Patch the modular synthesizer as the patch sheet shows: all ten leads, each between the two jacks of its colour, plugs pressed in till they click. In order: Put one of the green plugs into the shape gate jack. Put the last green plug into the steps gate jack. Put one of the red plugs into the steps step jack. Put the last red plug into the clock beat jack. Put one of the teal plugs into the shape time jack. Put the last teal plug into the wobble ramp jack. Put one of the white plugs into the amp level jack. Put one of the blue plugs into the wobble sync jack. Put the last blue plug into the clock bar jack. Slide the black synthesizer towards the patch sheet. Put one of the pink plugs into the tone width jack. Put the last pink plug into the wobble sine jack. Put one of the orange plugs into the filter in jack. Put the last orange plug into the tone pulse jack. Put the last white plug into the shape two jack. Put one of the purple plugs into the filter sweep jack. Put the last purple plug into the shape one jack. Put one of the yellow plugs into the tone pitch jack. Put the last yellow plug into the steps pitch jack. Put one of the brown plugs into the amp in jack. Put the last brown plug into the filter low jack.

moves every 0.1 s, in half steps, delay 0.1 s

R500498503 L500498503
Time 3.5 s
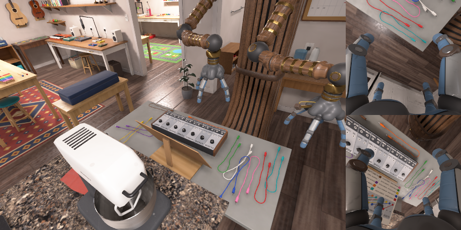C536 R544636482500600500566500425195t500390679i609500679m500609679r391500679e514570582 L646652403500600500434500575195t500610679i610500679m500390679r390500679e609588501

Li503500499r497500499
Li513500495r487500495
Li523500489r477500489
Li529500483r471500483
Li523500484r477500484
Li515500489r486500489
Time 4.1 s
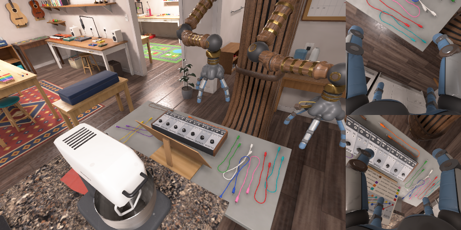C536 R544636482500600500566500425195t500390679i609500679m500609679r391500679e514570582 L646652403500600500434500575195t500610679i638500664m500390679r361500664e609588501

Li508500494r493500494
Lr496500497
Lt500499500m500501500
R498494510500498500500t500506500i494500500m500494500r506500500 Lt500494500m500506500
R491488520500492500500t500512500i489500500m500489500r511500500 Lt500489500m500512500
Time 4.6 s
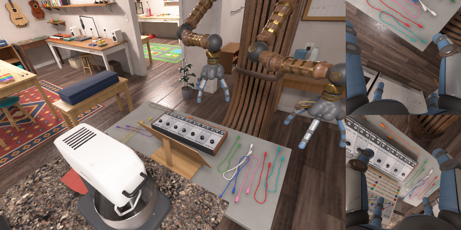C536 R544635482500600500567500426195t500392679i608500679m500608679r392500679e513570582 L646652403500600500434500575195t500608679i645500658m500392679r353500657e609588501

R479478540500484500500t500511500i489500500m500489500r511500500 Lt500489500m500512500
R466466563500474500500t500509500i489500500m500489500r511500500 Lt500491500m500511500
R456454579500466500500t500506500i489500500m500489500r511500500 Lt500494500m500511500
R451450589500464500500t500505500i489500500m500489500r511500500e450470579 Lt500495500m500511500
R447448591502462499500t500505500i489500500m500489500r511500500 Lt500495500m500511500
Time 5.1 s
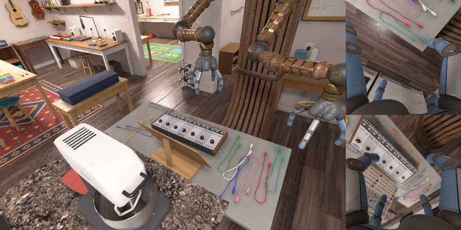C536 R534626499499600499584500445163t500407679i590500679m500590679r410500679e504566599 L646652403500600500434500575163t500593679i645500659m500411679r354500657e609588501

R449448593502460499500t500507500i489500500m500489500r511500500 Lt500493500m500511500
R450448591502460499500t500508500i489500500m500489500r511500500 Lt500492500m500511500
R449448590503462500500t500508500i489500500m500489500r511500500 Lt500492500m500511500
R449448590503462500500t500508500i489500500m500489500r511500500 Lt500492500m500512500
R449448590502462499500t500509500i489500500m500489500r511500500 Lt500492500m500512500
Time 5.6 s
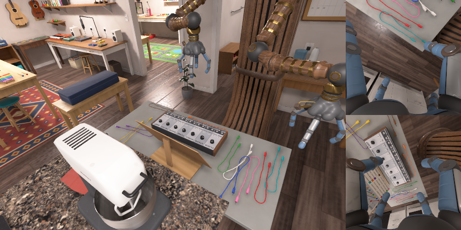C536 R520612524499600499598500480136t500418679i574500679m500574679r426500679e494556625 L646652403500600500434500575135t500582679i645500659m500427679r354500657e609588501

R449446590503460497500t500509500i488500500m500488500r512500500 Lt500492500m500512500
R450446591503460500500t500509500i488500500m500488500r512500500e481438588 Lt500492500m500512500
R452450587503464500500t500509500i488500500m500488500r512500500 Lt500492500m500512500
R454454580503466500500t500511500i487500500m500487500r513500500 Lt500490500m500512500
R465462562502472499500t500512500i487500500m500487500r513500500 Lt500489500m500513500
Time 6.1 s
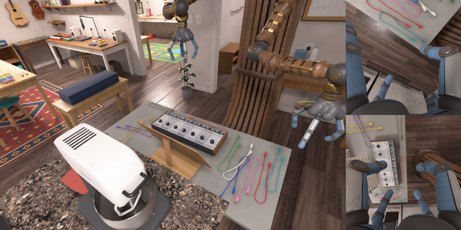C536 R506598548500600499599500517104t500433679i556500679m500556679r444500679e491541650 L645652403500600500434500575105t500569679i645500659m500445679r354500657e609588500

R479474540502482499500t500512500i487500500m500487500r513500500 Lt500488500m500513496
R492486519t500513500i487500500m500487500r513500500 Lt500488500m500513491
R498494504501498502500t500513500i487500500m500487500r513500500 Lt500487500m500511488
Rt500513499i494500499m500494499r506500499 Lt500487498m500511487
Rt500513499i495500499m500495499r505500499 Lt500487493m500504494
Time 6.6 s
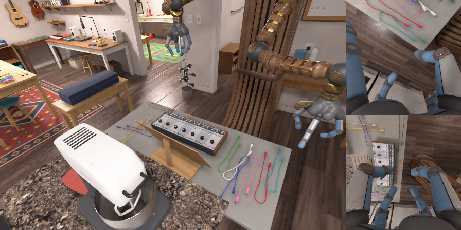C536 R502594553500600500597500525066t500453679i538500679m500538679r462500679e491537656 L645652403500600500434500575066t500550679i645500659m500464667r354500657e609588501

Rt500503499i497500499m500497499r503500499 Lt500488489m500504496
Rt500509496i481500493m500482493r518500493 Lt500490488
R504498502t500502500i499500500m500499500r501500500 L504498502t500489492m500504496r501500501
R507498502t500502501 L507498502t500486495i498500502m500518489r503500503
Rt500500502 Lt500501500i501500499m500501500r501500500
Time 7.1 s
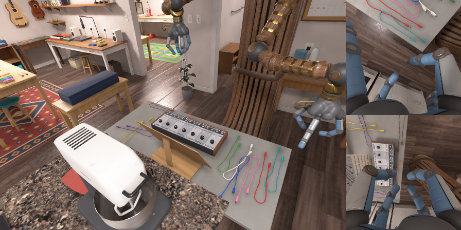C536 R503594553500600500597500525051t500461678i532500677m500532677r468500677e491537656 L646652404500600500434500575039t500531665i645500659m500472660r355500658e609588501

Rt500503501 Lt500502498m500496503r499500499
R503498500t500510496i484500494m500484494r516500494 Lt500503498m500492505r498500498
Rt500523489i466500482m500466482r534500482 Lt500500498i502500498m500495502
Rt500503499i496500499m500496499r504500499 Lt500499499
Rt500492504i514500506m500514506r486500506
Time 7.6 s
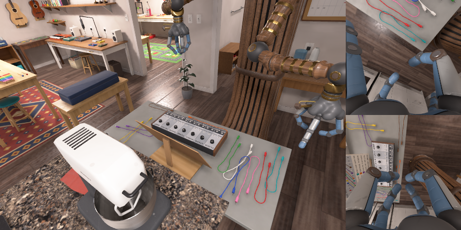C536 R503594553500600500597500525015t500478672i513500668m500513668r487500668e491537656 L646652404500600500434500575044t500532663i644500659m500469663r354500658e609588501

L502498499500502500500i503500497
L500496497500504500500
R503498500 L500494497499504498500
L501494494499506498500
Ri501500500m500501500r499500500 L498492491499508498500
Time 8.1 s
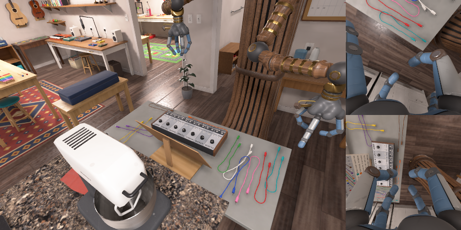C536 R503594553500600500597500525051t500464678i535500679m500535679r465500679e491537656 L645651403501600500436501577044t500532663i644500660m500468663r354500658e610588500

L498490491499510498500e510504497
L497490493499512498500e513506497
L495488491499512498500e511506494
L494486489500514497500e509504492
L493486488500516497500e512504493
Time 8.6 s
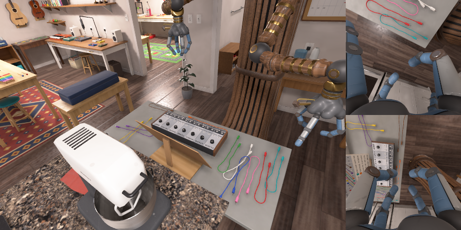C536 R503594553500600500597500525052t500464679i535500679m500535679r465500679e491537656 L644647400503600499446503584044t500532663i644500660m500468663r354500658e613589500

L491488489499518496500e513506494
L491486489499520496500e512506496
L490484490499520496500e513506494
L488486492502522496500e516506495
L488488494502524496500e516508495
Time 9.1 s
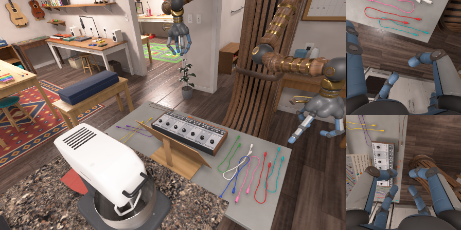C536 R503594553500600500597500525052t500464679i535500679m500535679r465500679e491537656 L640644397508600498463504593044t500532663i644500660m500468663r354500658e617592499

L485486494501526494500e515508496
L485488497502526493500e517508496
L483490498504526492500e519508495
L482490499504528492500e519508495
L478490502503528495500e520508497
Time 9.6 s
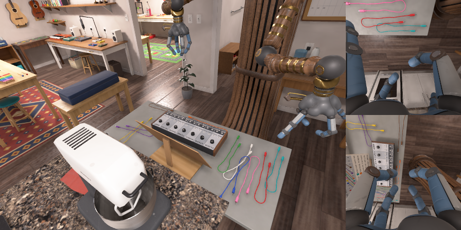C536 R503594553500600500597500525052t500464679i535500679m500536679r465500679e491537656 L635641396515599498489504599044t500532663i644500660m500468663r354500658e623595499

L477492503505528496500e520508497
L477494503503528497500e521508494
L474494500502526499500e521508494
L472494500501524502500e521506491
L468494498502524506500e520504487
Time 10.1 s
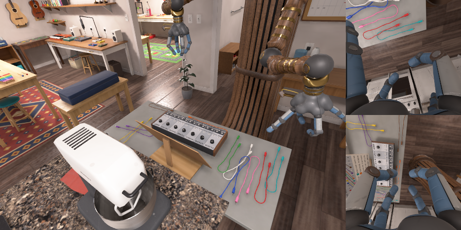C536 R503594553500600500597500525052t500464679i535500679m500536679r465500679e491537656 L628639396517599497515501599044t500532663i644500660m500468663r354500658e629597498

L463492496502522509500e522502482
L462492494500518513500e523502481
L461490493499516518500e522502482
L461488493501514520500e522502480
L461486496501512520500e523500481
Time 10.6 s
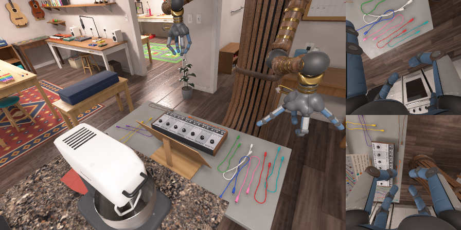C536 R503594553500600500597500525052t500464679i535500679m500536679r465500679e491537656 L616636394504600495532503595044t500532663i644500660m500468663r354500658e636599494

L462486500501512520500e525500483
L463486504502512522500e524502486
L462488507502512522500e524502486
L462486513503514520500e526502484
L464486519506514521500e526500484
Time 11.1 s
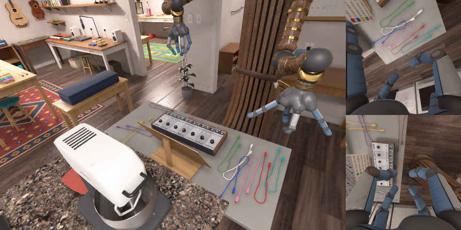C536 R503594553500600500597500525052t500464679i535500679m500536679r465500679e491537656 L603633396486599498543508590044t500532663i644500660m500468663r354500658e643599491

L465488523506514521500e526502487
L464490529508514519500e525502490
L466490535511516520500e527502491
L467490539512516521500e527502491
L470490542512516521500e528502493
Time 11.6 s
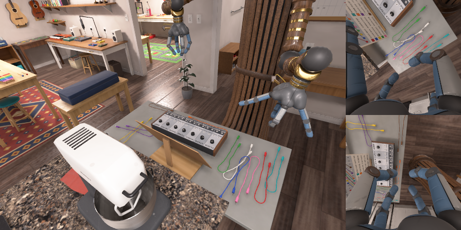C536 R503594553500600500597500525052t500464679i535500679m500536679r465500679e491537656 L592630405470595509554509584044t500532663i644500660m500468663r354500658e651600489

L472490548513516520500e527502496
L474490554515516519500e526502497
L477490557515516519500e526502497
L476488560517516517500e526502497
L477484564517516517500e523502497
